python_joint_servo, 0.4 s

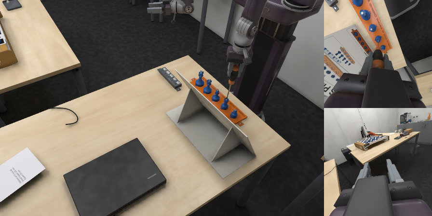R joints 36 56 60 79 1 -100 0, 418 -456 254, 79 -60 -9, -61 -80 0, 50. L joints 5 34 33 104 0 10 -134, 386 218 236, -1 0 -100, -78 63 1, 30. Torso joints 875. Base. Camera 1100 761 942, -36 -56 -75, -85 53 0
right.servo_j([0.637, 0.978, 1.046, 1.381, 0.013, -1.743, 0.006])
right.gripper.move(0.050)
left.servo_j([0.092, 0.591, 0.568, 1.817, 0.003, 0.170, -2.342])
left.gripper.move(0.030)
torso.move(0.875)
base.move(0.000, 0.000, 0.000)

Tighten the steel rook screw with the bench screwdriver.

right.servo_j([0.637, 0.978, 1.046, 1.380, 0.013, -1.743, 0.006])
left.servo_j([0.093, 0.592, 0.559, 1.818, 0.014, 0.184, -1.423])
left.gripper.move(0.028)
